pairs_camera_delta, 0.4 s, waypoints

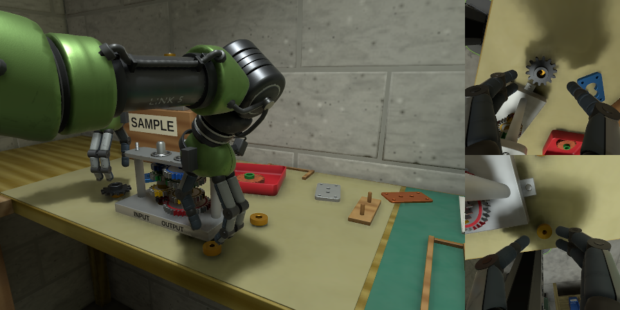R -36 111 510, 2 97 26, 80 14 -58, 41, tips 0 -29 145, 12 29 146, -12 28 146. L -266 27 741, 2 97 26, 15 -26 95, 79, tips 0 48 145, 12 -47 147, -12 -47 147. Base. Camera 286, -2 -97 -26

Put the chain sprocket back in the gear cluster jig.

R: position x=+1 y=+1 z=+0 rotation rx=+0.0 ry=+0.0 rz=+0.1 grip=+1 thumb thumb_x=+0 thumb_y=+0 thumb_z=+0 index index_x=+0 index_y=+0 index_z=+0 middle middle_x=+0 middle_y=+0 middle_z=+0 | L: position x=-1 y=+32 z=+7 rotation rx=+0.2 ry=+0.0 rz=+0.0 grip=+1 thumb thumb_x=+0 thumb_y=-1 thumb_z=+0 index index_x=+0 index_y=+0 index_z=+0 middle middle_x=+0 middle_y=+0 middle_z=+0 | base forward=+0 left=+0 turn_left=+0.0
